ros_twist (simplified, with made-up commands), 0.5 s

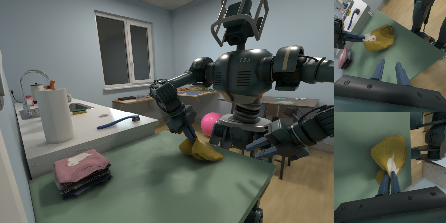R 429 3 935, -46 17 -87, -89 -2 46, 6. L 375 208 927, 1 -79 -62, -50 53 -68, 30. Base. Camera 897 369 1182, -66 -71 -23, -72 69 -5

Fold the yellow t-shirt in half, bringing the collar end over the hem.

right_twist: {linear: {x: 0.050, y: 0.001, z: -0.046}, angular: {x: 0.00, y: 0.18, z: 0.00}}
right_gripper: {position: 0.007}
left_twist: {linear: {x: 0.000, y: 0.000, z: 0.000}, angular: {x: 0.00, y: 0.00, z: 0.00}}
left_gripper: {position: 0.030}
cmd_vel: {linear: {x: 0.000, y: 0.000}, angular: {z: 0.000}}
